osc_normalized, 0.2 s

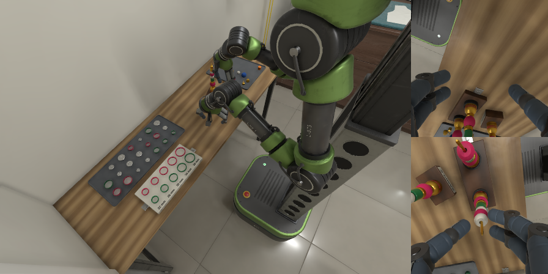R 430 -21 989, 0 1 -100, -99 16 0, 22, tips 0 -20 145, 12 19 147, -12 19 147. L 376 145 936, 10 -25 -96, 93 37 0, 71, tips 0 45 145, 12 -43 146, -12 -43 147. Base. Camera 29 603 1629, 38 -42 -82, -82 -57 -8

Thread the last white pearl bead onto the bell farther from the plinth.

[0.028, -0.116, 0.139, 0.000, 0.001, -0.106, 0.66, 0.000, 0.000, 0.000, 0.000, 0.000, 0.000, 0.000, 0.000, 0.000, 0.000, 0.000, 0.000, 0.000, 0.000, 0.000, -0.14, 0.000, 0.000, 0.000, 0.000, 0.000, 0.000, 0.000, 0.000, 0.000, 0.000, 0.000, 0.000]
